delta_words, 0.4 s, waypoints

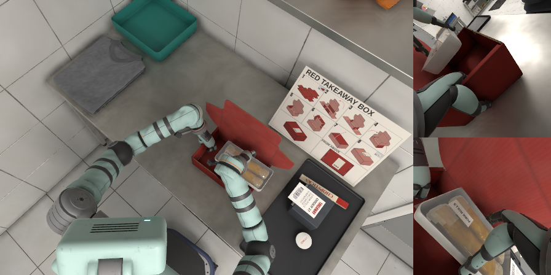R 147 1068 351, 11 99 -9, 61 0 79, 81, tips 12 -14 102, 18 93 103, 4 89 105. L 10 1168 460, -7 100 5, -81 -8 58, 4, tips 13 -31 104, 18 -48 105, 4 -49 104. Base. Camera 1185, 1 92 40, 100 -1 0

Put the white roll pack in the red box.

R up 1 close 3t500523505i499483505m500494501 L down 1 tipaway 0 open 1t500501500i500499500m500499500 B500500500
